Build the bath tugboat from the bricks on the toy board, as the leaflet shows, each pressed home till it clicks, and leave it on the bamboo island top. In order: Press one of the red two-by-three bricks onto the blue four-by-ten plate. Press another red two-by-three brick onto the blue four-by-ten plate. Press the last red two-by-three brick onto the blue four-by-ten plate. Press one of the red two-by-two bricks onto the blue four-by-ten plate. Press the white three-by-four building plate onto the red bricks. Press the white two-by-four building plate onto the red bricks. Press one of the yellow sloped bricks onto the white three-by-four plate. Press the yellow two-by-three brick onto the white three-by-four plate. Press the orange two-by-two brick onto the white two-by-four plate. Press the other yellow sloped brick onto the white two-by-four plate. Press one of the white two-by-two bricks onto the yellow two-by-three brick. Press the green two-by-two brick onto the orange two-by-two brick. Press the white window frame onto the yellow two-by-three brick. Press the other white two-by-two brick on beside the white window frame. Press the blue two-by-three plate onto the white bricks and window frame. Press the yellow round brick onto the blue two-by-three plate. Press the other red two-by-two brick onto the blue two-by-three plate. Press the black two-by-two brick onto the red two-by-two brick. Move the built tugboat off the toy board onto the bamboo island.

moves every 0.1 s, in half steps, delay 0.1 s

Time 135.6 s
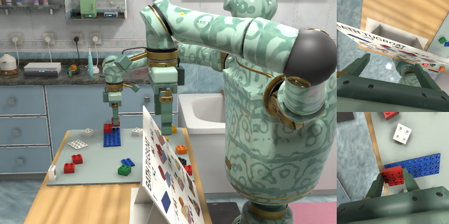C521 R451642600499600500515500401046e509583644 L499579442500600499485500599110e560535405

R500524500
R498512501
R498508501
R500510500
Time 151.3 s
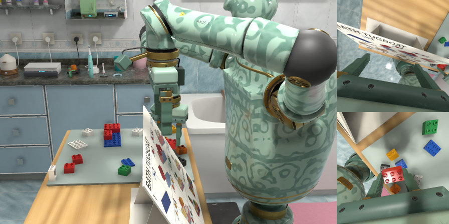C521 R502632533500600499405500530046e488557601 L499579442500600500485500599110e560535404

R425498581503550501500
R425502581503550501500
R425508581503550501500
R425510581501550502500
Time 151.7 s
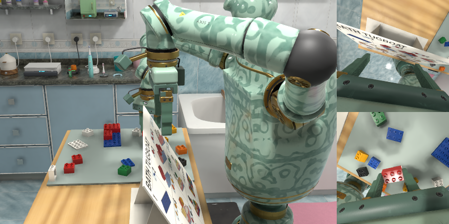C521 R484632552500600500425501566046e495559622 L499579442500600500485500599110e560535404

R425512583501550502500
R425514583503548501500
R426516581502548499500
R426518579503548501500
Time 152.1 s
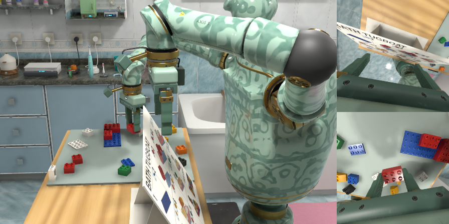C521 R468634569500600499454501589046e500562632 L499579442500600500485500599110e560535404

R430520578503546501500
R445518560501536502500
R464516538501524502500
R483516517
